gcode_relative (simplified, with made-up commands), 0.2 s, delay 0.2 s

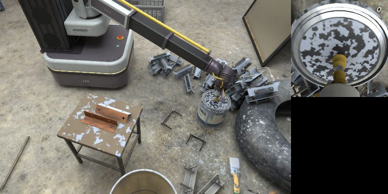R 839 -403 172, 0 0 -100, -98 -18 0, 0. Camera 516 -1194 1091, -7 64 -76, 100 10 -1

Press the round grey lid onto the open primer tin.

G91 G1 X0.0 Y0.0 Z-5.9
